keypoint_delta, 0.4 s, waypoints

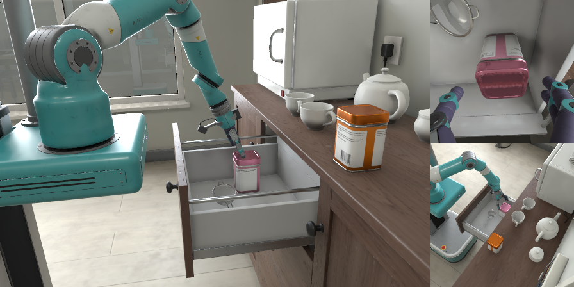R 59 371 969, 37 93 5, -13 0 99, 97, tips 0 -56 122, 10 55 123, -10 56 123. Camera 514, -1 34 94, 100 3 0

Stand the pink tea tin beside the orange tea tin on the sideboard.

R517549501501499505500499496t500503500i500497500m500497500
